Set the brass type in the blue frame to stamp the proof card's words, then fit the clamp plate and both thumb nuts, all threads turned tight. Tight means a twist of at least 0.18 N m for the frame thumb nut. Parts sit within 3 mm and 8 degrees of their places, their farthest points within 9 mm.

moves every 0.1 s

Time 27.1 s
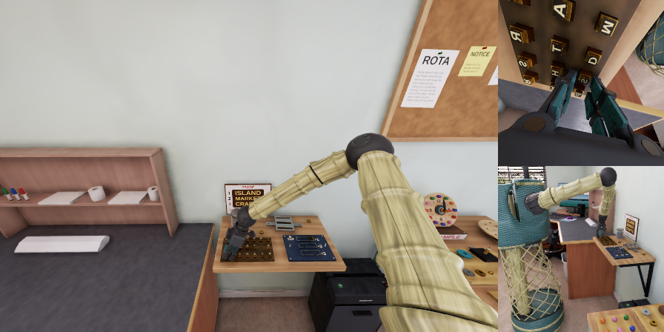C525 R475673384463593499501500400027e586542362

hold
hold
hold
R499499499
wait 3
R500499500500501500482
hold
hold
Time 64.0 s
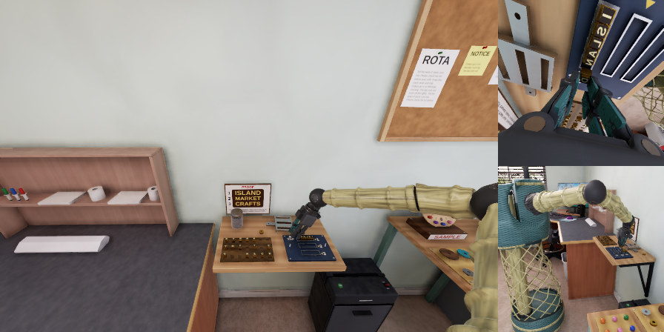C525 R558667408462593500501500400017e650562324

hold
hold
R499499500
hold
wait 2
R498499499
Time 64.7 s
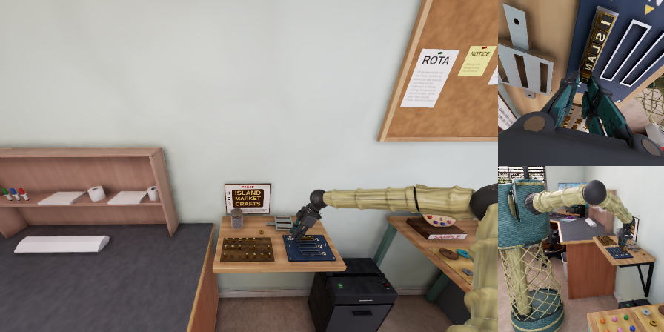C525 R559668408463593500500500400017e650562324

hold
hold
hold
R502501500
R503502500500499500500
R503503499
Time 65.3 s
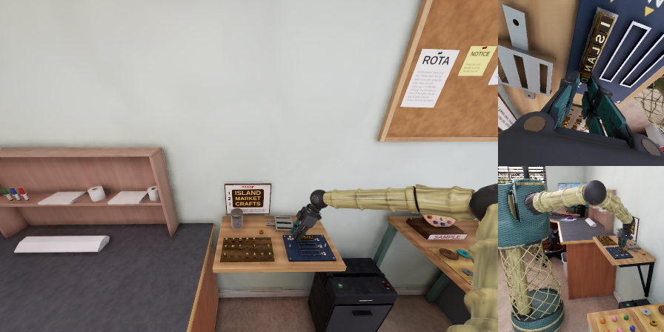C525 R560668408463593499501500400017e650563324

R501502499
R501502500
R500501501
R500501500
R500501498
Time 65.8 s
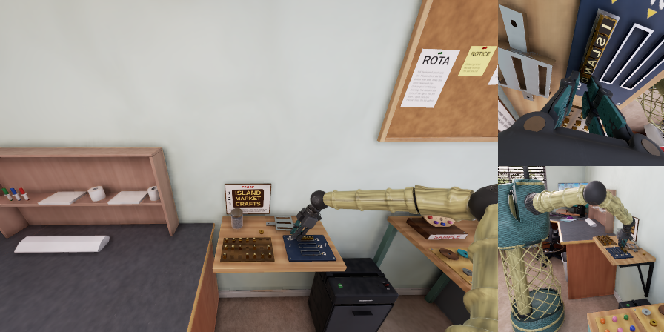C525 R560670408462593499501500400017e650563324

R500502498
R500504499
R500504500
hold
hold
